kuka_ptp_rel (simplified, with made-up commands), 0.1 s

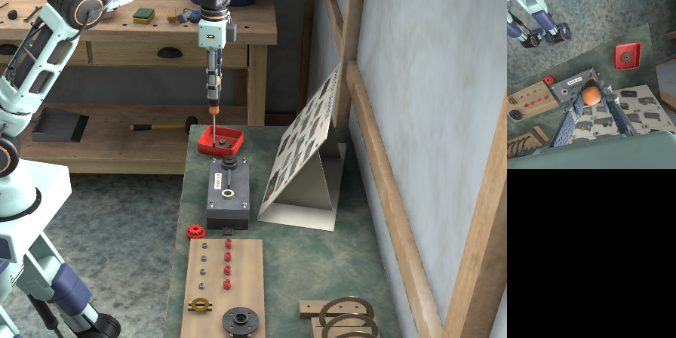R joints -25 30 34 74 -16 81 -127, 400 393 285, -1 -1 -100, -8 100 -1, 32. Torso joints 367. Base. Camera 799 -1054 1051, -16 81 -56, 98 22 3

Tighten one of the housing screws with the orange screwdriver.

PTP_REL {A1 -0.03, A2 0.24, A3 -0.07, A4 0.76, A5 -0.15, A6 -0.94, A7 0.21}
GRIP(22.6)
